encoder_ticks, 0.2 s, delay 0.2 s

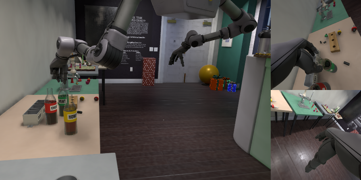R joints -44 62 132 11 -46 54, 336 -388 1040, 0 0 -100, 100 0 0, 96, tips 15 -12 123, 26 105 124, 5 106 125, -16 106 122, -40 102 103. L joints -1 23 101 20 -63 6, 482 397 968, 0 0 -100, -100 -2 0, 45, tips 15 -17 125, 23 -78 125, 5 -77 125, -11 -40 66, -27 -38 60. Torso joints 631. Base. Camera -593 760 1188, 75 -62 -24, -63 -78 3
1549,2758,3546,2176,1519,2665,96,15,-12,123,26,105,124,5,106,125,-16,106,122,-40,102,103,2035,2314,3201,2273,1336,2121,45,15,-17,125,23,-78,125,5,-77,125,-11,-40,66,-27,-38,60,631,0,0,2048

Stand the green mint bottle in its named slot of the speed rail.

1549,2758,3546,2176,1520,2666,96,15,-12,123,26,105,124,5,106,125,-16,106,122,-40,102,103,2038,2289,3144,2258,1385,2101,31,15,-24,124,23,-69,125,5,-68,125,-11,-41,66,-27,-38,60,631,0,0,2048
